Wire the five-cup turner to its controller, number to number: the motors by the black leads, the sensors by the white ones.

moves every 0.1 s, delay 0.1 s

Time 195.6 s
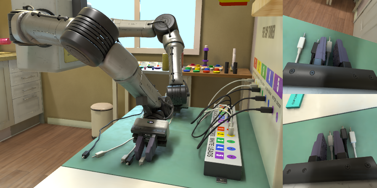C513 R501574407473545415405500530012e472500400 L540574534514545588599500485018e527493547

hold
hold
hold
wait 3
R499495501501500499500 L501494500499501500500
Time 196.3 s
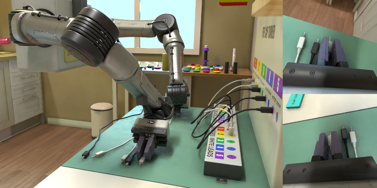C513 R502574407473545415405500530010e472500400 L540574534514545588599500485010e527493547

R499488502503501498500 L505485498499504500500
R500481506507504494500 L514471495499510499500
R502477509510507490500 L523461490499516499500
R506474508512509487500 L527455483498519499500e494459499
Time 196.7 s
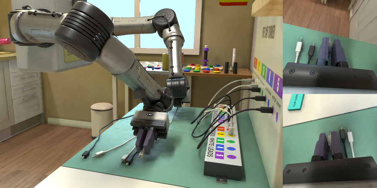C513 R502568409473555421406505535010e468496397 L545564532526546585596499471010e527483549

R510473505513509487500 L526455477498519498500e491460497
R513473501513508487500 L525455471498520498500e489463495
R515472500512508487500 L523456468498520499500e489467496
R517471501512508488500 L522455466498519499500e488469496
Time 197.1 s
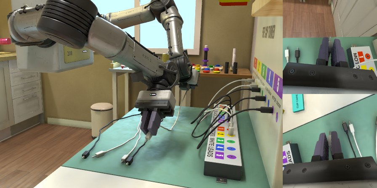C513 R507556410477573436414515548010e461489391 L556545521549548572584496446010e523468547

R519471501513509488500 L521457465498519498500e489473497
R520470501513509487500 L520462463498520498500e495485502
R522469502512508487500 L518470461497520498500e497491502
R523476503512508487500 L517483460497520499500e499501497
